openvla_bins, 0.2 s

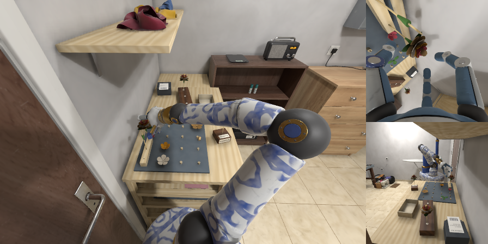R -172 -15 704, -64 5 76, -40 -88 -27, 69, tips 0 -74 147, 23 13 146, -23 13 146. Base. Camera 1505, 0 -76 -65

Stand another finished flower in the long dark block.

128 128 128 128 128 128 130 128 126 128 128 128 128 128 128 128 128 128 128
